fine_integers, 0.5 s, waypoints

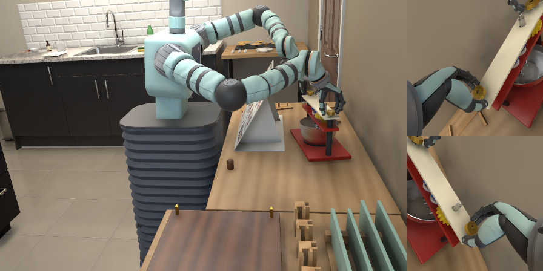R 585 -218 178, 0 -1 -100, 89 45 -1, 35, tips 13 15 104, 20 63 105, 5 63 105. L 541 36 178, -1 0 -100, -99 15 1, 35, tips 13 -16 104, 20 -64 105, 6 -64 105. Base. Camera 391 -1502 605, -17 91 -36, 98 16 -7
58462,-21816,17846,16442,26767,-123,3525,1292,1513,10442,1984,6324,10504,534,6274,10504,54071,3632,17841,20459,-23780,-71,3519,1280,-1587,10415,2015,-6353,10547,576,-6378,10479,0,0,0

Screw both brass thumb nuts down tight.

58485,-21788,17842,5067,30977,10,3459,1368,1551,10443,1973,6288,10496,530,6197,10501,54236,3620,17922,28687,-12951,-63,3455,1292,-1564,10417,2019,-6339,10550,576,-6276,10479,2,9,5
